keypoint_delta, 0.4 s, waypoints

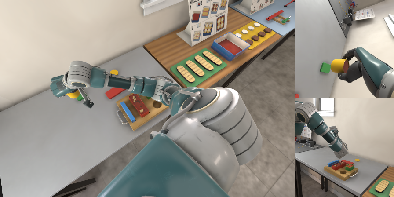R -362 495 304, -26 83 50, -91 -3 -42, 44, tips 15 16 124, 24 76 126, 6 74 125, -10 42 56, -22 41 52. Base. Camera 688, 0 88 47, 100 0 0

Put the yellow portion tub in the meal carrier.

R657530496484495501510494516t502527494i499486498m500487496r500500500l501500500
